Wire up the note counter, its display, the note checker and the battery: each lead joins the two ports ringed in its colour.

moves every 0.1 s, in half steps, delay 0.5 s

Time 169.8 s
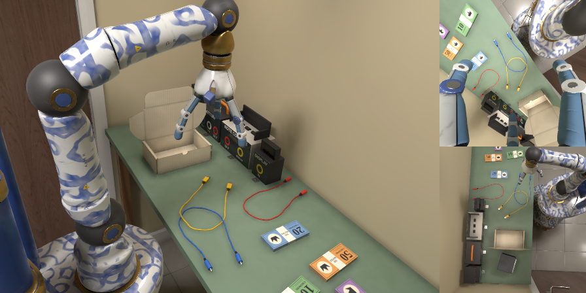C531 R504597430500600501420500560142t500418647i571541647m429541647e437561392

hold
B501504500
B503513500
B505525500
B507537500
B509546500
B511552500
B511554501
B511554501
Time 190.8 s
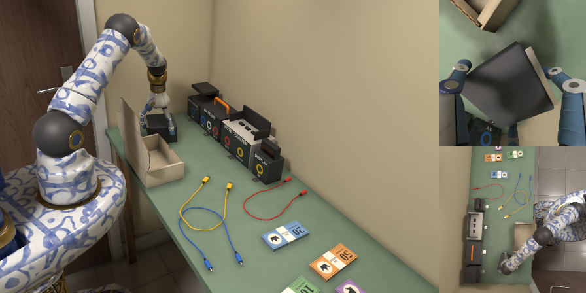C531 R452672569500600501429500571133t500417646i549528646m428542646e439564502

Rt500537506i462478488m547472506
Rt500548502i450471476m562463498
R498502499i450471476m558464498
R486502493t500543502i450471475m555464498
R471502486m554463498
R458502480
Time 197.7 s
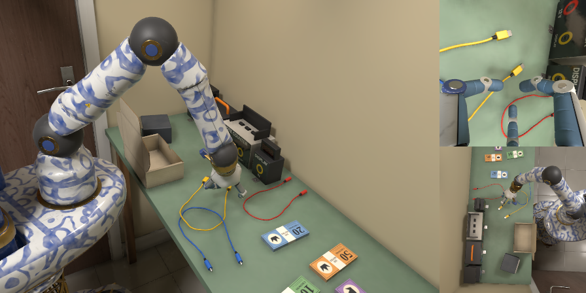C531 R520672475512582556593472521050t500475632i518510632m455526647e472550432

Rt500502500m509495498
Rt500504498i494497497m504498497
Rt500512493i484491489m513493491
R502512511t500500501i501501500m503498500
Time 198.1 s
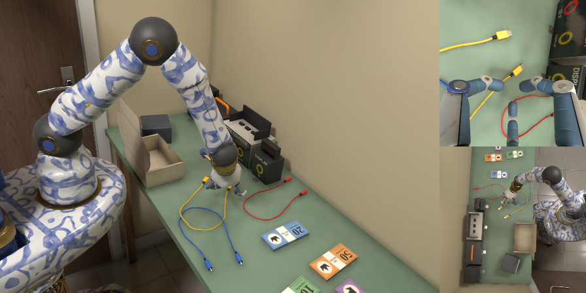C531 R520672475512582556593472521037t500477633i518510632m470517636e472550432

R506530528501500498500t500502499i497498498m507496498
R508542539t500493504i509505506m497502505
R508546539
R506540530502502501500m496502503
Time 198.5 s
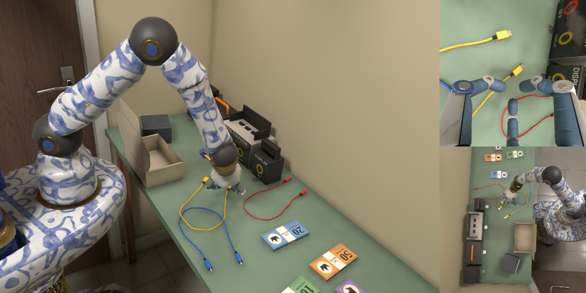C531 R520672475512582556593472521027t500479632i517510632m479512632e472550432

R505534518i503502501
R502522508
hold
Rt500504500i497498500m502498500
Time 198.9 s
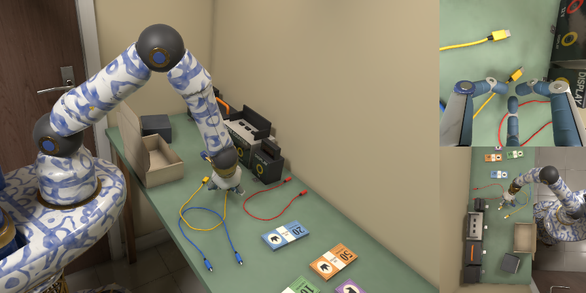C531 R521679481513582556593471521019t500482631i514508630m485509631e478556433

Rt500505501i496498500m503497500
R501506503501500498500i496498500
Rt500504500i496498500m503497500
Rt500504500i496497500m503497500
